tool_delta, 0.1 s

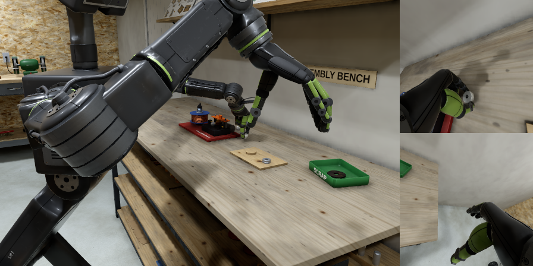R 148 142 564, 0 100 0, 99 0 -13, 96, tips 15 -12 123, 21 106 124, 4 106 125, -13 107 122, -28 104 102. L 191 406 1393, -1 100 0, -48 0 -88, 12, tips 15 -28 124, 15 -65 125, 7 -45 62, -10 -43 56, -22 -42 51. Base. Camera 435, 0 27 96, 100 1 0

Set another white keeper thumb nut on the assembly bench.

R500500500t500500500 L500500515500500500488t502486496i503514495m500500500r500501500l500500500 B500500500
